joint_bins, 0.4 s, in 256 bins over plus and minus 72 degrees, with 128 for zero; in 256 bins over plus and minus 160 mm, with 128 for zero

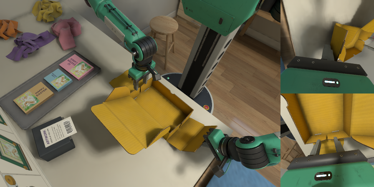R joints 74 24 -93 107 72 -85 -5, 489 -27 79, 1 0 -100, 100 -1 1, 46. L joints 83 68 -115 103 120 -44 11, 495 309 43, -1 -58 -81, -2 -81 58, 0. Torso joints 669. Base. Camera 842 288 710, -42 -37 -83, -71 70 5

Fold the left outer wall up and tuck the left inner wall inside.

128 128 128 128 128 128 128 107 133 127 130 135 123 127 140 0 128 128 128 128
